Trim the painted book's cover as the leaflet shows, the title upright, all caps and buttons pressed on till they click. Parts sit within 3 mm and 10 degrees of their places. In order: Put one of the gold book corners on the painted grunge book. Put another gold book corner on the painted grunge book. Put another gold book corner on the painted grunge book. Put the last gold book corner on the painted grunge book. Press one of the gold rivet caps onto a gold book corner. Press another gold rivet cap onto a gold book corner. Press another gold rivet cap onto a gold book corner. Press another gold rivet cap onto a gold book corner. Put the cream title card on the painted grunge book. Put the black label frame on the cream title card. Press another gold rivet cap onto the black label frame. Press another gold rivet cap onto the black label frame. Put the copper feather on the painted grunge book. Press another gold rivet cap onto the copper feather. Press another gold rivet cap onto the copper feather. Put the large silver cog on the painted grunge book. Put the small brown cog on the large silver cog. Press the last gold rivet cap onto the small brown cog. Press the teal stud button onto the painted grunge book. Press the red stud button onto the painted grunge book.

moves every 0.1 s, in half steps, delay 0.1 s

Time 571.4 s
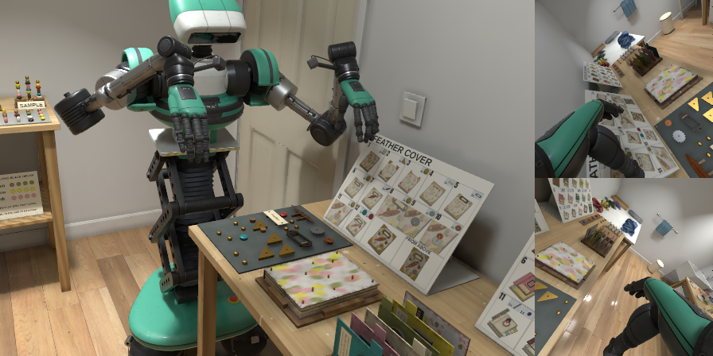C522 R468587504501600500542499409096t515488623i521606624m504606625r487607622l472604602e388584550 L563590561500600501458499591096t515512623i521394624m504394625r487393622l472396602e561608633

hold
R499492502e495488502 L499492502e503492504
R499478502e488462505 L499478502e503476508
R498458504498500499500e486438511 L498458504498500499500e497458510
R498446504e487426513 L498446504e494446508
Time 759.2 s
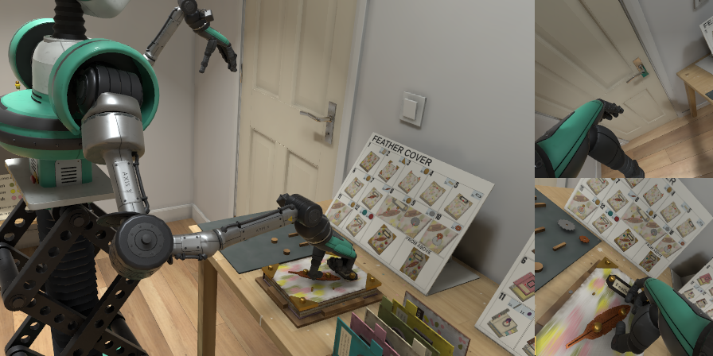C522 R546654482497600500588503547026t515518607i517575608m507543571r490540561l479540556e454606425 L468567641499600500418499443096t515512623i521394624m504394625r487393622l472396602e395583623

Rt501499500r500501503l500500502
Rr500500502
R500498500r500500502
R500492500l500500502
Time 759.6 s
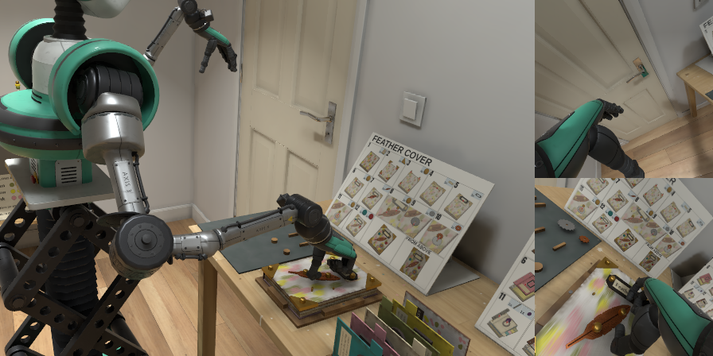C522 R546654482497600500588503547028t516517607i516577608m507543574r490541565l478540558e454606425 L468567641499600500418499443096t515512623i521394624m504394625r487393622l472396602e395583623

R500480500r500499501
R499476506
R498478517l501499501
R499486538500498500500
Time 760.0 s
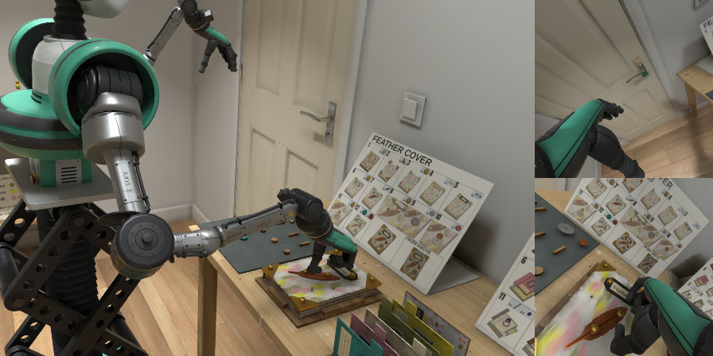C522 R546650482497600500588503547028t516517607i516577608m507543574r490540566l478540559e455605425 L468567641499600500418499443096t515512623i521394624m504394625r487393622l472396602e395583623

R502494564
R502500590500496500500
R501500613500494500500
R501500623500494500500
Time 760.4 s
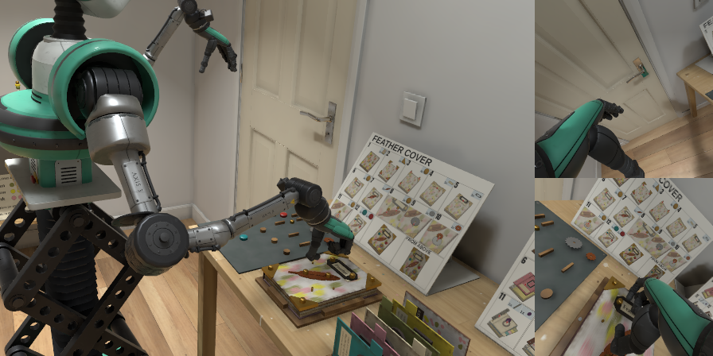C522 R546649500497600499587503550028t516517607i516577608m507543574r490540566l479539560e462608434 L468567641499600500418499443096t515512623i521394624m504394625r487393622l472396602e395583623

R501500628500494500500
R501500628502494501500
R501498626503494499500
R501500622501494498500
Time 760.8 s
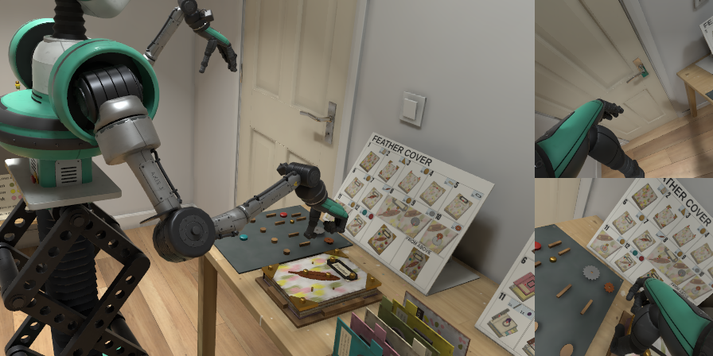C522 R547649524496600499585503553028t516517607i516577608m507543574r490540566l479539560e469611447 L468567641499600500418499443096t515512623i521394624m504394625r487393622l472396602e395583623

R501504614501494498500
R500514594
R500528567501498498500
R501534538501498498500
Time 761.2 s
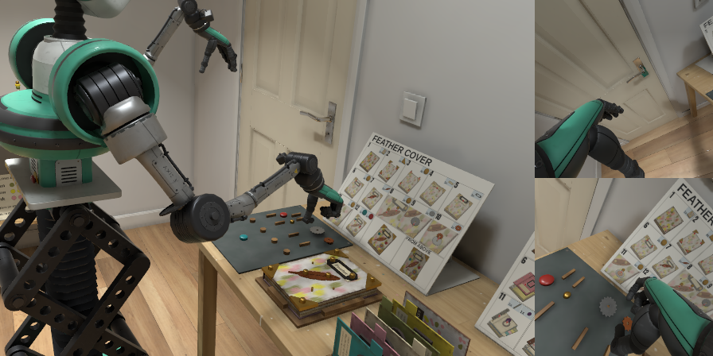C522 R547652547497600499583503556028t516517607i516577608m507543574r490540566l479539560e475612468 L468567641499600500418499443096t515512623i521394624m504394625r487393622l472396602e395583623

R501528516
R499518502
hold
hold
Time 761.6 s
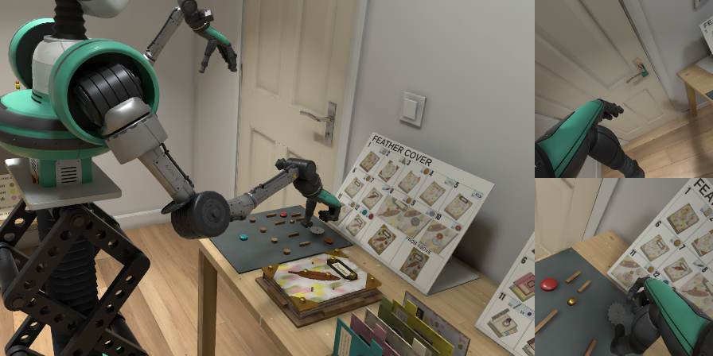C522 R547656549498600499582502557028t516517607i516577608m507543574r490540566l479539560e474612470 L468567641499600500418499443096t515512623i521394624m504394625r487393622l472396602e395583623

R500500500
hold
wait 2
R500502500499500502500
R500504500
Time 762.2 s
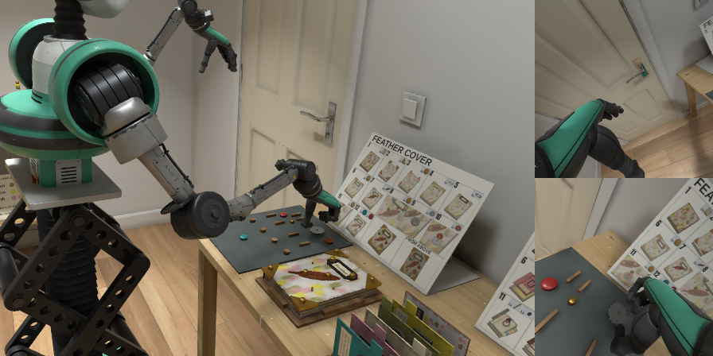C522 R547657549498600499582503557028t516517607i516577608m507543574r490540566l479539560e474612470 L468567641499600500418499443096t515512623i521394624m504394625r487393622l472396602e395583623

R499510502
R500516500
R500518500
R500518500
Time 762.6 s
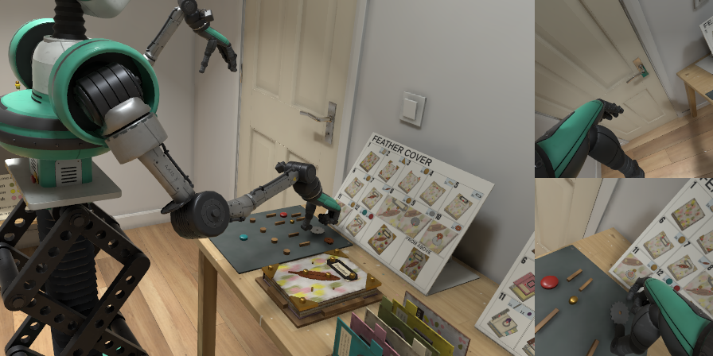C522 R547660549497600499582503557028t516517607i516577608m507543574r490540566l479539560e474612471 L468567641499600500418499443096t515512623i521394624m504394625r487393622l472396602e395583623

R500512500
R501508498
R501504498
hold
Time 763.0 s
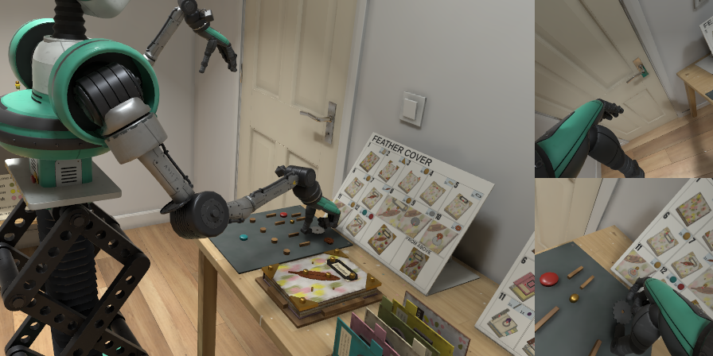C522 R548662549497600499582503557028t516517607i516577608m507543574r490540566l479539560e474613471 L468567641499600500418499443096t515512623i521394624m504394625r487393622l472396602e395583623

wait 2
Rt500506499i500495500
hold
Ri500495500
Rt500498500i500499500
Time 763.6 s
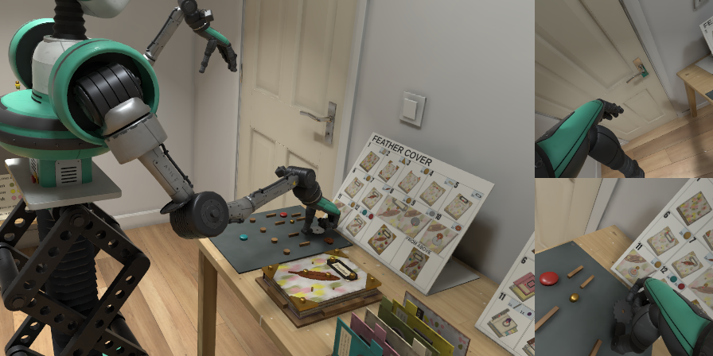C522 R547662549497600499582503557023t516521606i516573608m507543574r490540566l479539560e474613471 L468567641499600500418499443096t515512623i521394624m504394625r487393622l472396602e395583623

Rt500503499i501495498m500500499r500501499l500501499
Rt501507498i502491497m500500497r500500497l500500497
R500492500t501506499i501494498
R500480500t501507498i501494498m500500497r500500497l500500497
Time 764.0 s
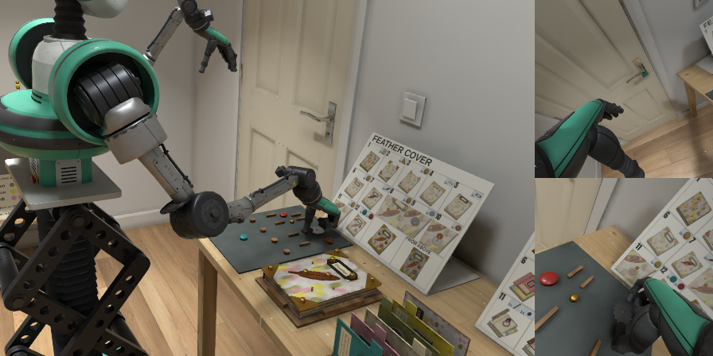C522 R548662549497600499582503557023t516520606i517572607m507543573r490540565l479539559e474613471 L468567641499600500418499443096t515512623i521394624m504394625r487393622l472396602e395583623

R499460493t500508498i500493498m500500497r500500497
R496442480500502500500t500509498i501491498m500500497l500501498
R493442456t500510497i501490497m500500497r499501498l500501498
R488460427500504500500
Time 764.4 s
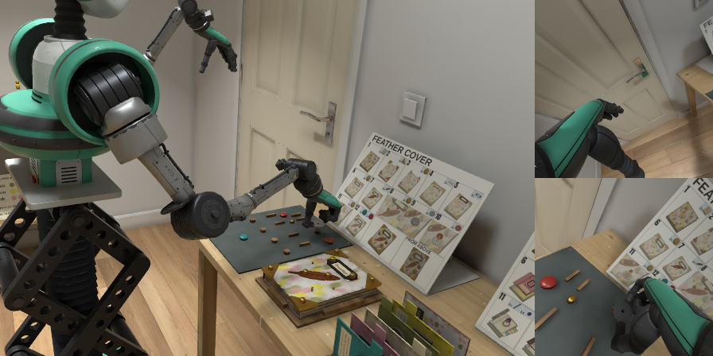C522 R547653547498600499583503556022t516520607i517572608m507543568r491540561l479540555e474612466 L468567641499600500418499443096t515512623i521394624m504394625r487393622l472396602e395583623

R485480401500506500500t501511497i502489496m500501498r500501498l500501498
R483492382499508502500
R483498373499508502500t501513496i502487495m500501498r500501498
R482500370500508500500
